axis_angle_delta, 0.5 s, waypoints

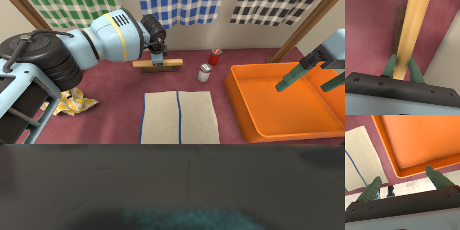R 382 -339 1047, 0 0 -100, 0 -100 0, 110. L 705 71 860, 39 2 -92, 92 6 39, 31. Base. Head 0 63. Camera 183 0 1276, 45 0 -89, 0 -100 0

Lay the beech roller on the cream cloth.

right position: 0.0 0.0 -0.1
left position: -2.7 0.1 1.7; rotation: -0.13 0.56 -0.82 0.5; gripper: 1.5
base: 0.0 0.0 0.0
